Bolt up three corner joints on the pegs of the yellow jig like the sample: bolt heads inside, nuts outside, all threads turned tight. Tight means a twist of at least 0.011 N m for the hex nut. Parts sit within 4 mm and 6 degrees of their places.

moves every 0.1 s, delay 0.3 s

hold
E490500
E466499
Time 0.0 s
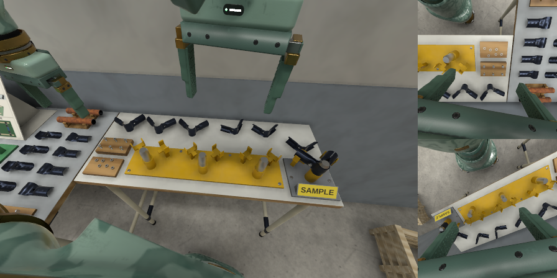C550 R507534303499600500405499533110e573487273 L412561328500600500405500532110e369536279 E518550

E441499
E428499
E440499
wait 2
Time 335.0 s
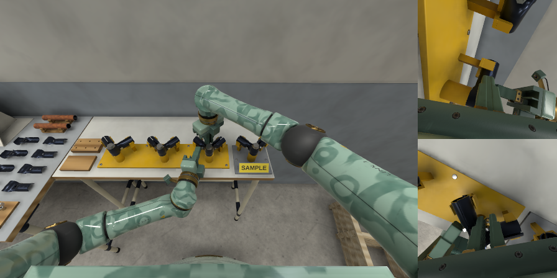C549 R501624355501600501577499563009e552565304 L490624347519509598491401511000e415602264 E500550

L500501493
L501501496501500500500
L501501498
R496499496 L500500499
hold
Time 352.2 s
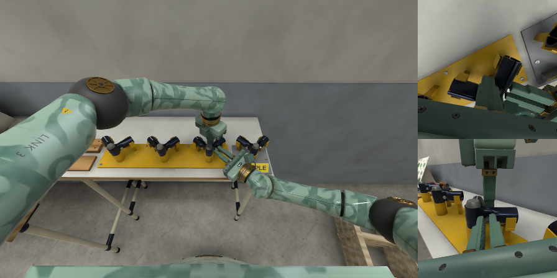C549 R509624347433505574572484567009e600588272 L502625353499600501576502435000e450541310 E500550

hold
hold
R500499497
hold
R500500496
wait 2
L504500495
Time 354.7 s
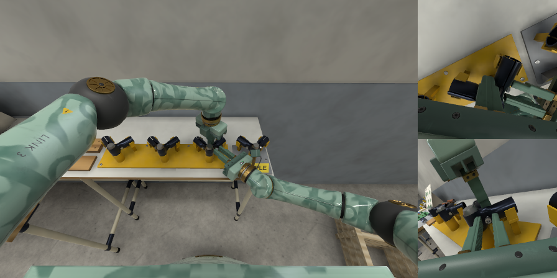C549 R509624347433506574573519565018e601589270 L502625353499600501576502435000e451541310 E500550

R505494496494522512500
R504495497489521524500
R504496498486517535500
R503497499485513542500e478518479
R503498500485511545500
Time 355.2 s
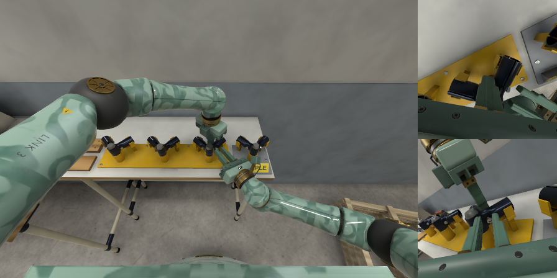C549 R511622345451504587584527546018e597597261 L502625353499600501576502435000e451541310 E500550

R503499499485511546500
R503499499484511545500
R503500499485510543500
R501503500488508535500
R499505502492506525500e484505494
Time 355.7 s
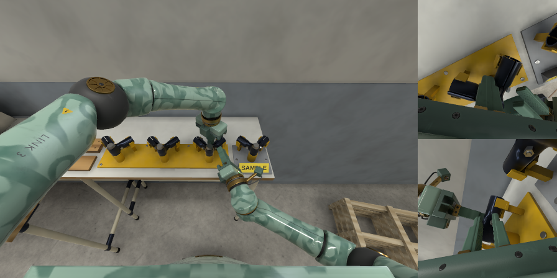C549 R513621344473502596544589511018e585606249 L502625353499600501576502435000e451541310 E500550

R497505503496503513500
R497504502
hold
R500500499
R500499499
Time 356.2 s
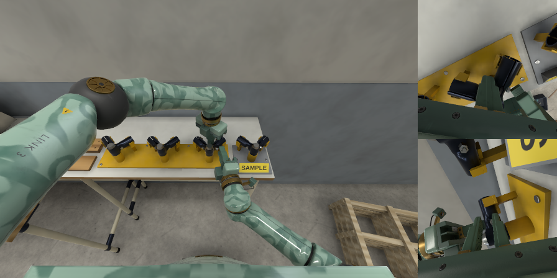C549 R512623345483508598490599490018e576610243 L502625353499600501576502435000e451541310 E500550

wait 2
R501500499500500500482
R502502499
R503505498
R503505499
R501503501
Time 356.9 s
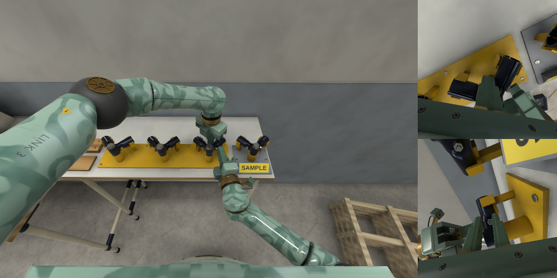C549 R512624346483508598490599490017e575610243 L502625353499600501576502435000e451541310 E500550

R499501502
R497500502
hold
hold
hold
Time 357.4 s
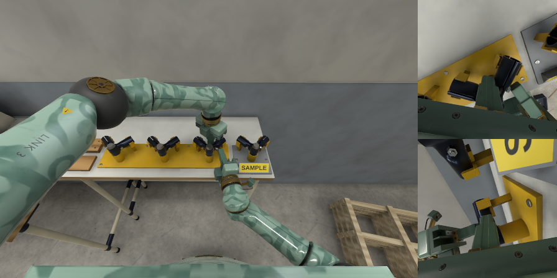C549 R512626346483508598490599490000e575610244 L502625353499600501576502435000e451541310 E500550

R498497499
R497495497
R497492498500500500500
R501489502
R504493505
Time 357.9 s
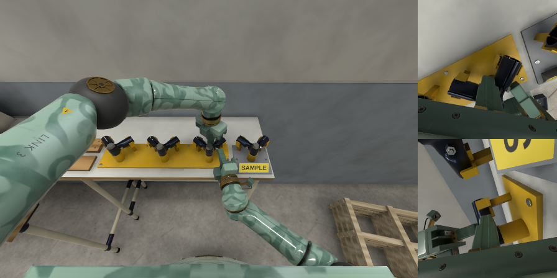C549 R512626347483508598490599490000e574610244 L502625353499600501576502435000e451541310 E500550

R505502506
R502508503 L504500496
R498511499
R495506495
R494496495500500500500
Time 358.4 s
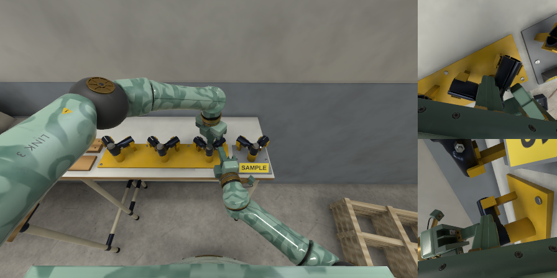C549 R512624347483508598490599490000e575610245 L502625353499600502576502435000e451541310 E500550

R497489498
R501487502
R504493505
R505502506
R503509503
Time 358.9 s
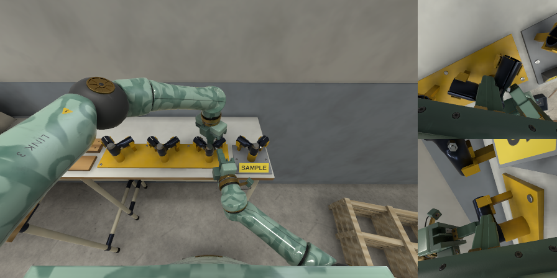C549 R511625346483508598490599490000e573611243 L502625353499600501576502435000e451541310 E500550

R498511499
R495505495
R494496495
R497489498
R502487502
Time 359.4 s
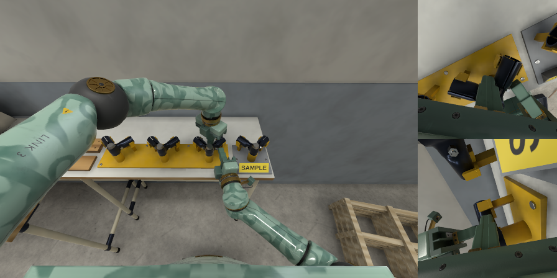C549 R512626347484508598490599490000e574610244 L502625353499600501576502435000e451541310 E500550

R505492505
R505502506
R502509503
R498511498
R495506495
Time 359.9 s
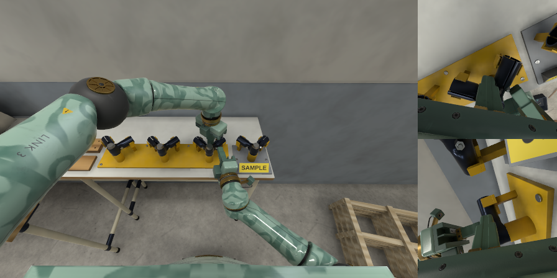C549 R512623347483508598490599490000e574610244 L502625353499600501576502435000e451541310 E500550

R494496495
R497489497
R501487502
R505493505
R505502506
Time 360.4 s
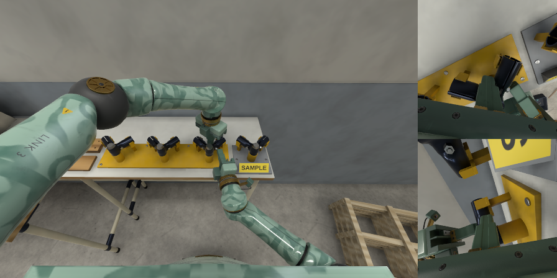C549 R511626346484508598490599490000e573611243 L502625353499600501576502435000e451541310 E500550

R502509503
R498512498
R495506495
R495496495
R497489498
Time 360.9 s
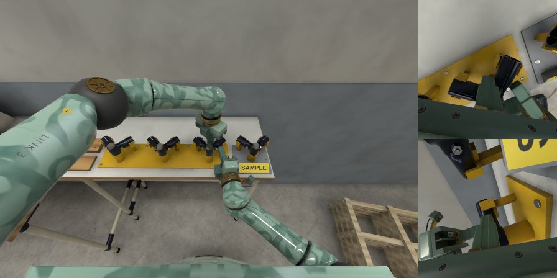C549 R512625348484508598490599490000e573610244 L502625353499600501576502435000e451541310 E500550

R501487502
R504493505
R505502506
R503509503
R498511499
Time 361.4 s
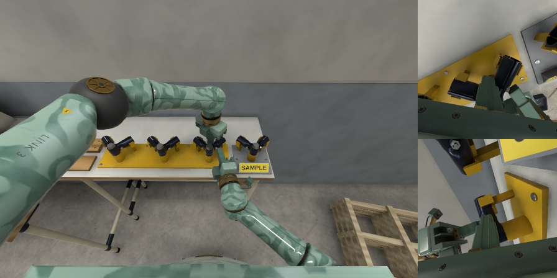C549 R511624347483509598490599490000e573611243 L502625353499600501576502435000e451541310 E500550

R495505495
R494496495
R497489498
R502487502
R505493505
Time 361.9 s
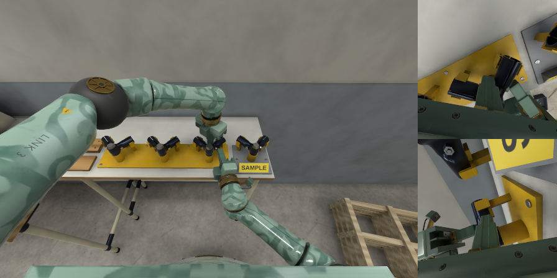C549 R511627347484508598490599490000e572611243 L502625353499600501576502435000e451541310 E500550

R505502506
R502509503
R498511499
R495506495
R494497495
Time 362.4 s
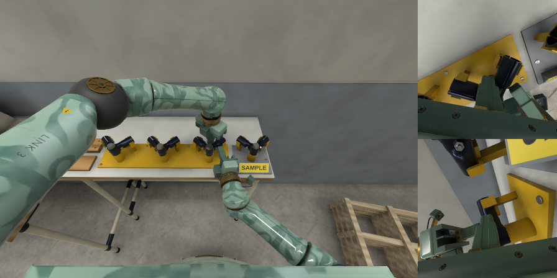C549 R512624348483508598490599490000e573611243 L502625353499600501576502435000e451541310 E500550

R497490498
R502487502
R505492505
R505501506
R502509503
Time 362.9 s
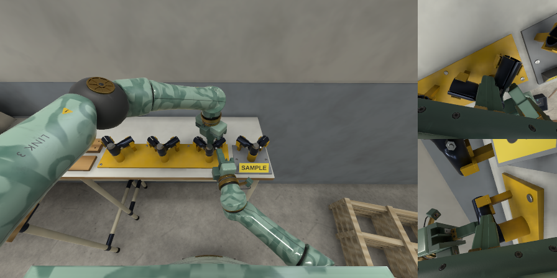C549 R511625346483508598490599490000e572611242 L502625353499600501576502435000e451541310 E500550

R498511498
R495506495
R494496495
R497489498
R501486502
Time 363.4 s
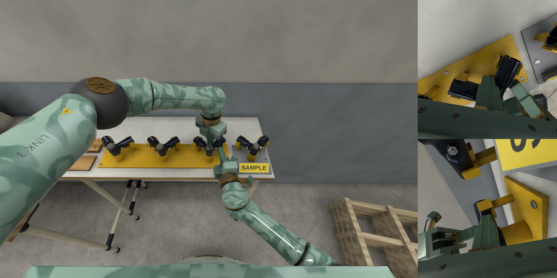C549 R512626348483508598490599490000e572611243 L502625353499600501576502435000e451541310 E500550

R505492505
R505502506
R504507504
R501508502 L504500496
R498505499
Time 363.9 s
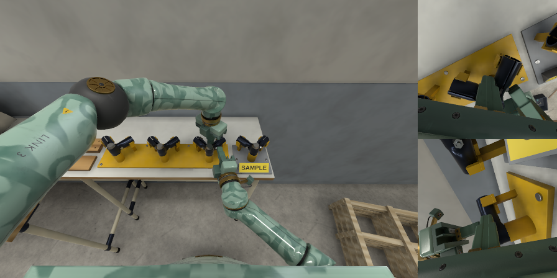C549 R511623347483509598490599489000e572611243 L502625353499600501576502435000e451541310 E500550

hold
hold
R499499499
hold
R501499498
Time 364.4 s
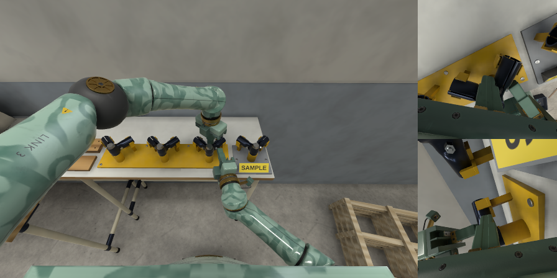C549 R511626347484508598490599490000e572611243 L502625353499600501576502435000e451541310 E500550

R502497495
R502496494500500500518
R501496496
hold
R500498499
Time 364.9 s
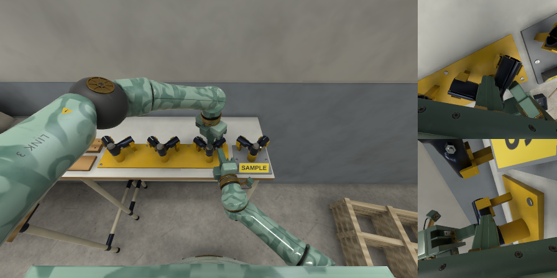C549 R512626347483508598490599490000e572611242 L502625353499600501576502435000e451541310 E500550

hold
L504500495
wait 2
R501499503
R500498507
R498495504
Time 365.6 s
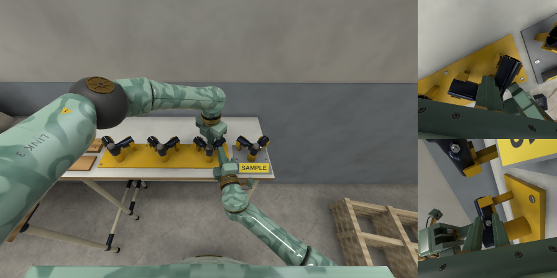C549 R512625346483508598490599490018e572611241 L502625353499600501576502435000e451541310 E500550

R497494498
R498494496
R499493497
R500491498501500500500
R501489499
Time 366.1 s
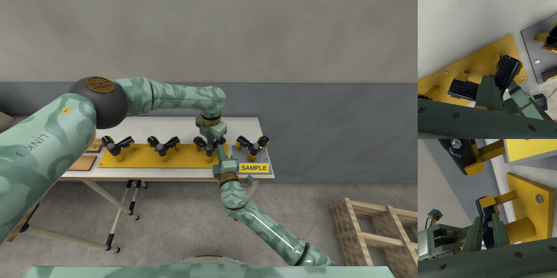C550 R511624348483509598490599490018e571611242 L502625353499600501576502435000e451541310 E500550

R502494497
R502501493
R502509495
R503514500
R502509505
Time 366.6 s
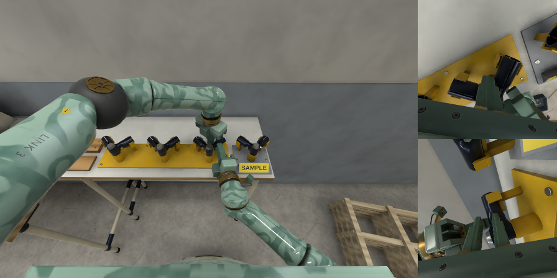C549 R510621346483508598490599490018e572611242 L502625353499600501576502435000e451541310 E500550

R501501507
R499496504
R498494499
R498493496
R499493496
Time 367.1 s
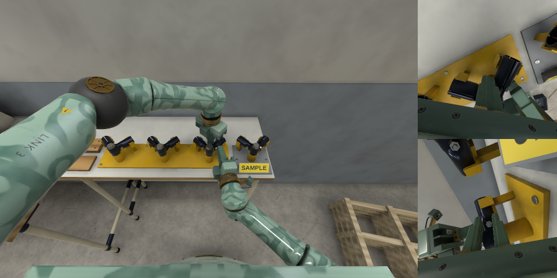C549 R511625348483508598490599490018e571611242 L502625353499600501576502435000e451541310 E500550

R500491498
R502490500
R502494497
R502500493
R502509495 L504500496
